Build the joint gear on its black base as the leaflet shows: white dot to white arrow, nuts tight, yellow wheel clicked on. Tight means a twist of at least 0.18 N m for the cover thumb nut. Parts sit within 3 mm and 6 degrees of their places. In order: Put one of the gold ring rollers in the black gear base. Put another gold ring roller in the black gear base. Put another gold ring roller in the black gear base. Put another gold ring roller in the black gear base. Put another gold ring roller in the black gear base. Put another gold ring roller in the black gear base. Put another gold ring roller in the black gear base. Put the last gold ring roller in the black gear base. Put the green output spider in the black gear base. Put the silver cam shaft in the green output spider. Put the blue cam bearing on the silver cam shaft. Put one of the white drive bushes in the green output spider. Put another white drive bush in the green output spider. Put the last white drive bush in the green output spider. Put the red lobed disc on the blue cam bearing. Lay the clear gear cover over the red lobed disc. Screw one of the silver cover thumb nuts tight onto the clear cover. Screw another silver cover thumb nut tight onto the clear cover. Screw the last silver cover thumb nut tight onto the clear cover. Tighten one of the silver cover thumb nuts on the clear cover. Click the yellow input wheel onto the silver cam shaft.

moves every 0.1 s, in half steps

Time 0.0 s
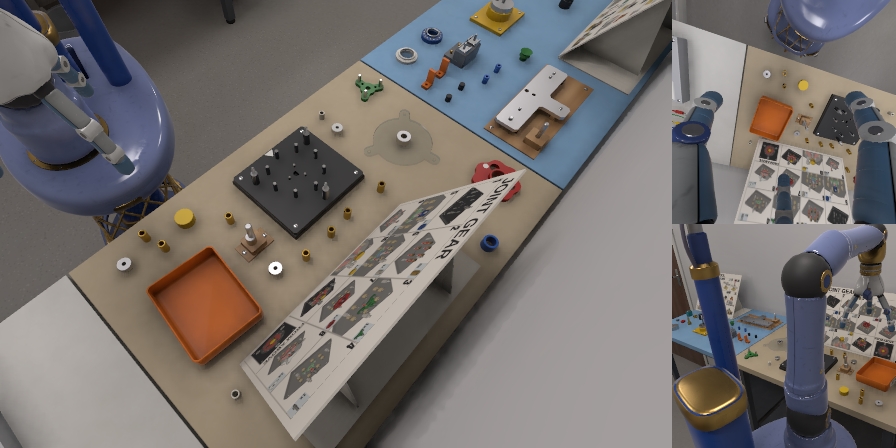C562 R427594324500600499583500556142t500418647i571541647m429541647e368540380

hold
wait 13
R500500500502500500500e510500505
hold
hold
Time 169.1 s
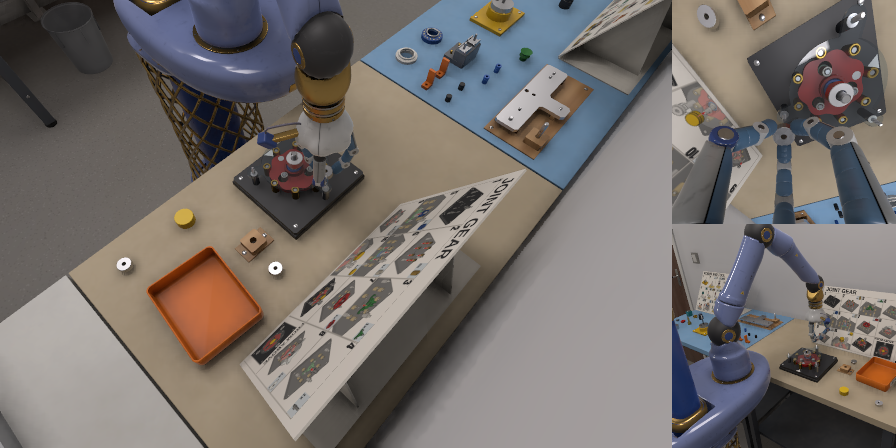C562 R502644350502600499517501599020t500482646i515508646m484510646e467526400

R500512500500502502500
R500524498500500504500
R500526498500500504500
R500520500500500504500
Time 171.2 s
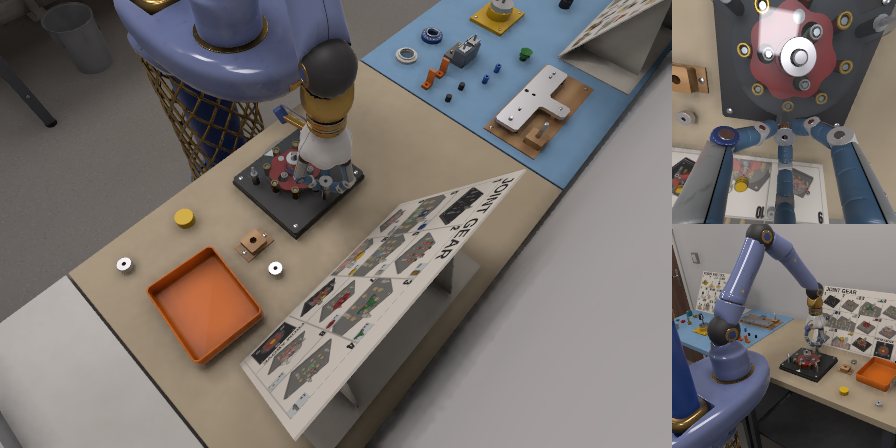C562 R502652350499600499594501535020t500484645i515509646m484511645e478530400

R498502496498610500500
R498500496498610500500
R498500496498610500500
R498500496498610500500i480491489m514488491
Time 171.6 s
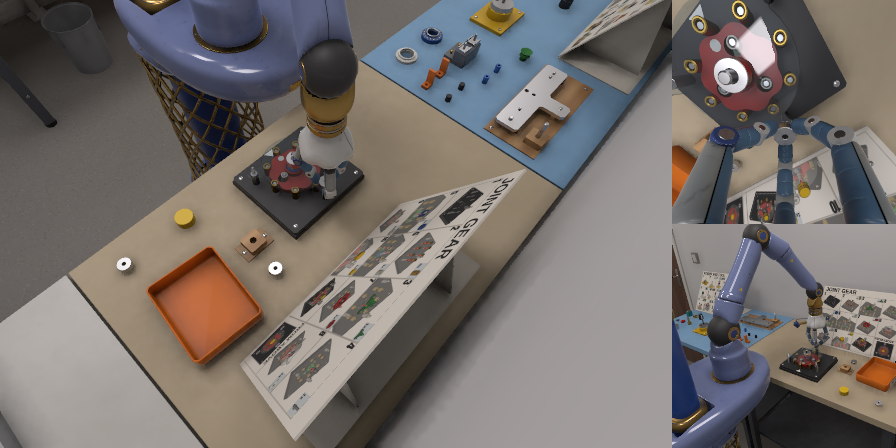C562 R502652350499600499590501457020t500483646i516508646m485511645e483531403

R498500496498610500500
R498502496498610500500e533510518
R496500496498610500500
R496500496498610500500
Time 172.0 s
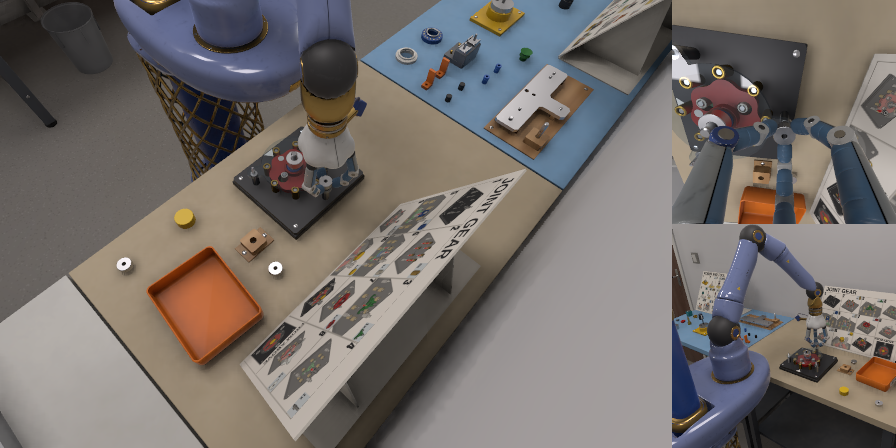C562 R502652350499600499532500405020t500483646i516508646m485510645e489532407

R496502496498610500500
R496500496498610500500
R496500496498608500500
R496500496498608500500i480493489m513490492e538520521
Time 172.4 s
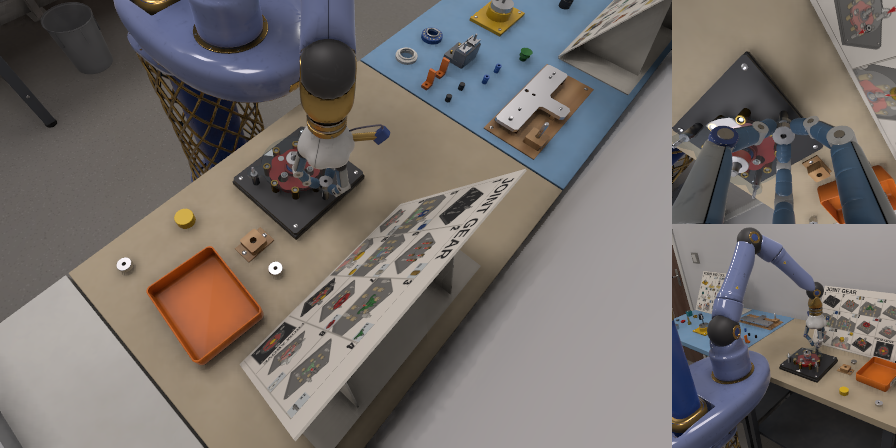C562 R502652350500600500455499411020t500482646i516507645m485509645e495535410

R494500496498610500500
R496500498498610502500
R496500498498610502500i482493490m515492492
R496500498498610500500
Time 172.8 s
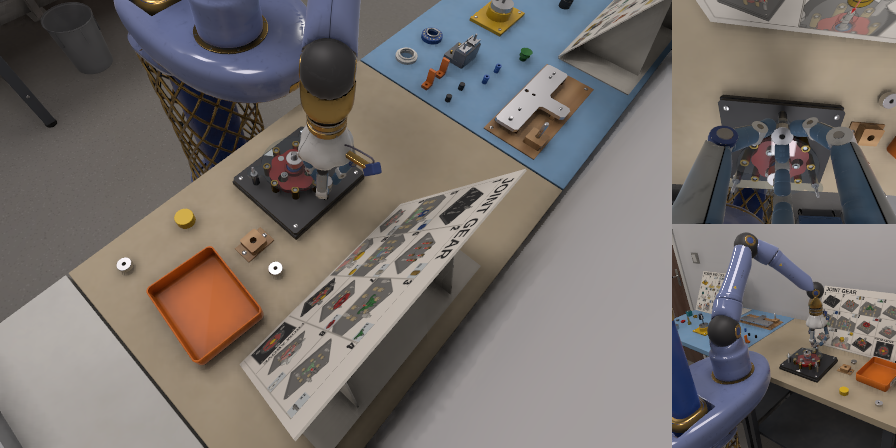C562 R502652350499600499408499461020t500481646i514508645m483507645e503539414

R496500498498610500500i484493491m516493492
R496500498498610502500
R496500498498608502500e539534519
R498500498498602500500t500515493i485492492m518493491
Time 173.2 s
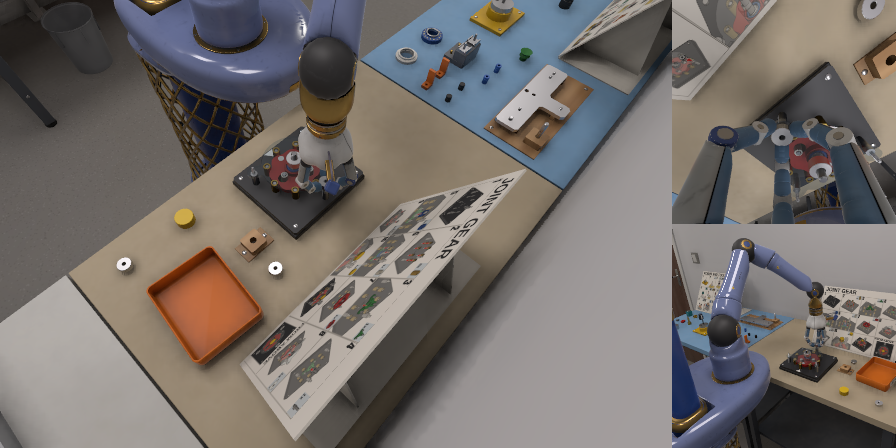C562 R502652350499600499408499539020t500481646i513508645m482507646e510545418

R498500498498566500500
Ri486490491
hold
hold
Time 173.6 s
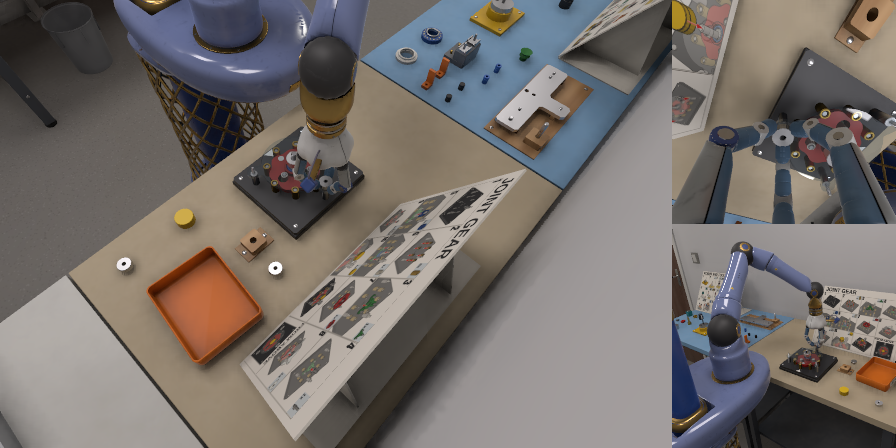C562 R502652350499600499429500571020t500482646i513509645m482508646e512547419

R498500498500502500500t500507497i492495496m510496496
Rt500501500i499500500m501500500
R498498498500498500500t500499500i501501500m499500500
R498498498500484500500t500498500i501501500m499501500
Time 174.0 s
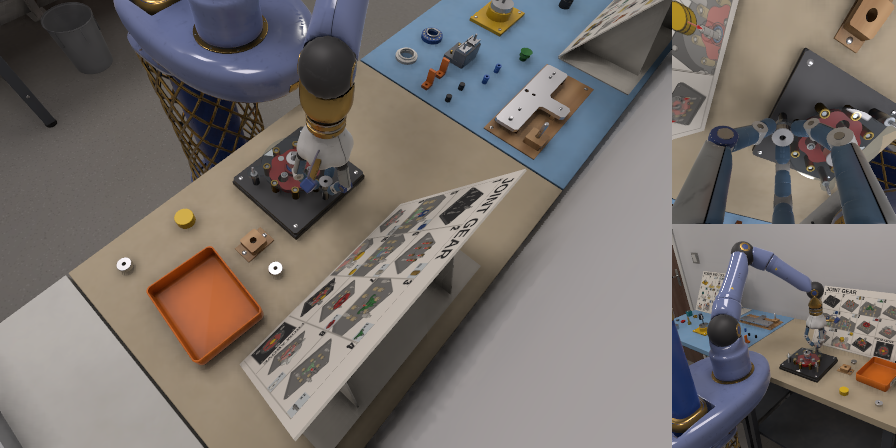C562 R502652350499600499428500570023t500481647i514510646m480509646e512547419

R498500498500446502500t500498499i502501499m499501499
R498500500500410502500t500498500i503501500m499501500
R500500502502394500500t500496500i506502501m498503500
R500500502502390500500t500496500i506502501
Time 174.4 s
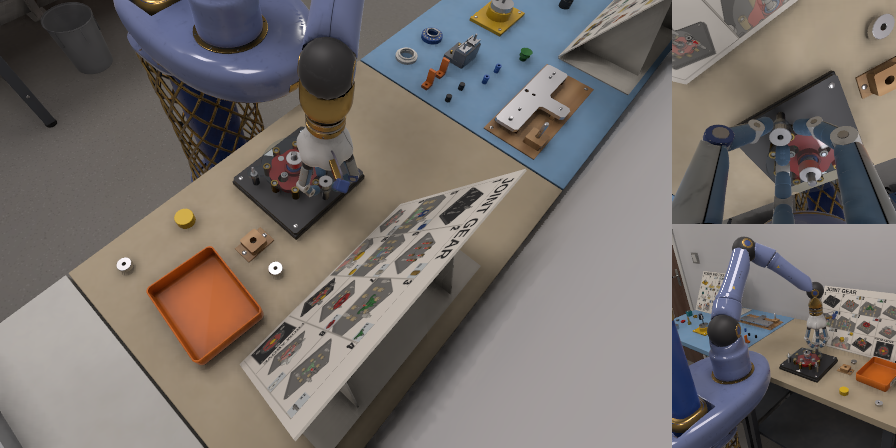C562 R502652350499600499401499513031t500477646i518511646m478511646e507543417

R500498500502390500500t500496500m499502500e469476484
R500498500502390500500t500498500
R500500500502390500500m501500500
R500500500502390500500
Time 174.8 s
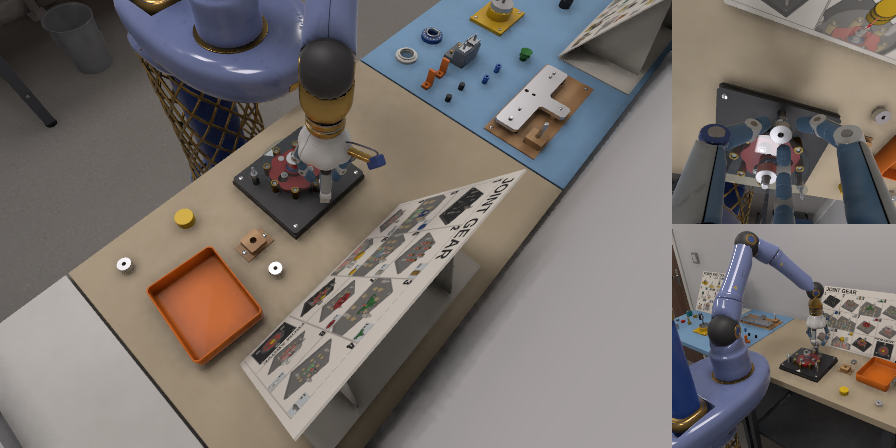C562 R502652350499600499423499437035t500474646i521512646m478513646e500538413

R500498500502390500500i501500500
R500498500502390500500
R500500500502392500500
R500500500502390500500e475490486
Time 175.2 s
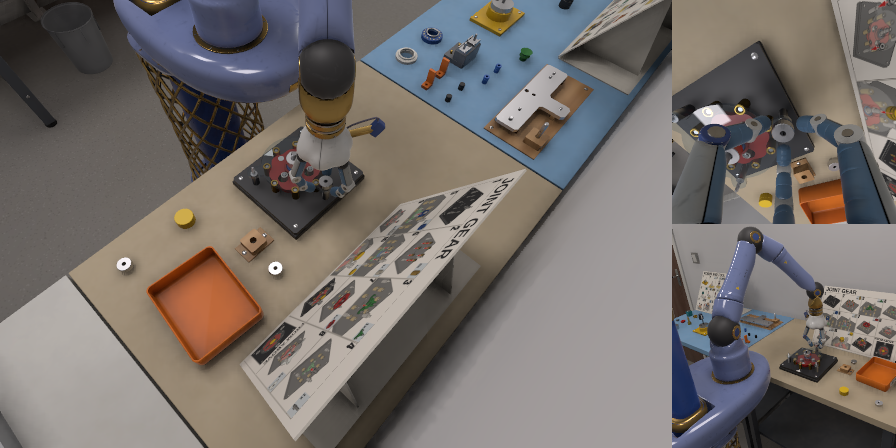C562 R502652350499600499493499400035t500474646i522512646m478512646e493534409

R500500502502390500500
R502500502502390500500
R500498500502392500500
R500498498502392500500
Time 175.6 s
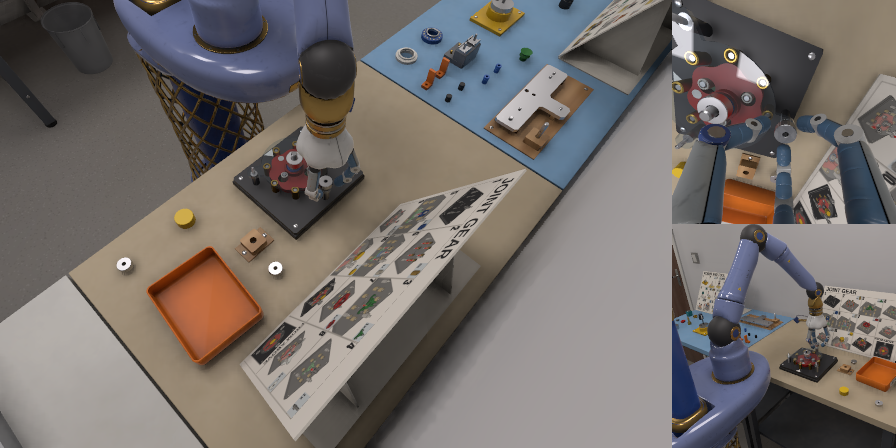C562 R502652350499600499567500426035t500474646i522512646m478512646e487532406

R500500500502390500500
R500500500502390500500
R500500500502390500500
R500498500502392500500
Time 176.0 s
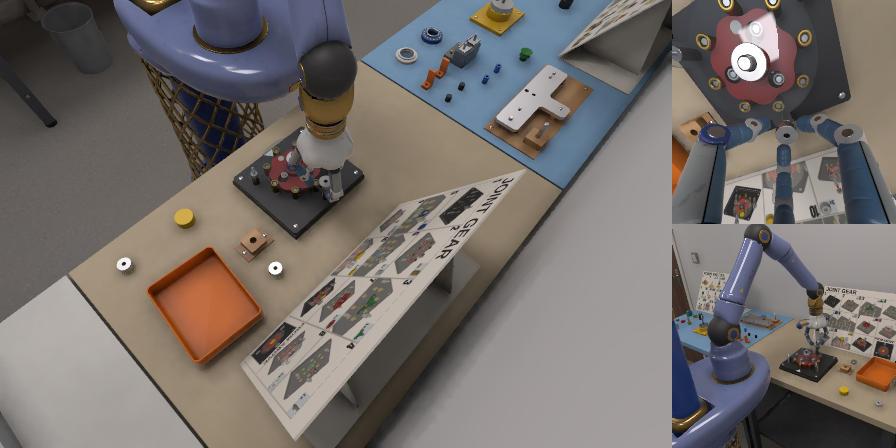C562 R502652350499600499599501488035t500474646i522512646m478512646e481530402

R500500500502392500500
R500500502502390500500e479498487
R500500502502390500500
R500500502502390500500
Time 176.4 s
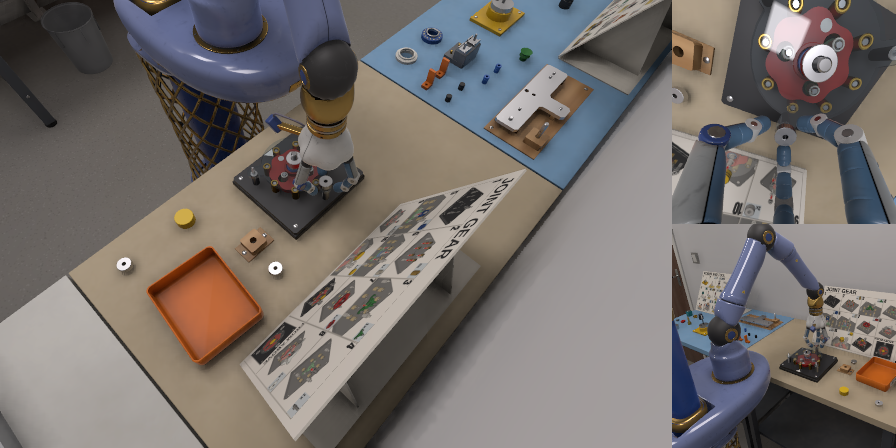C562 R502652350499600500577501564035t500474646i522512646m478512646e476530399

R500500500500390500500
R500500500500390500500
R500498500502392500500
R500498500502398500500
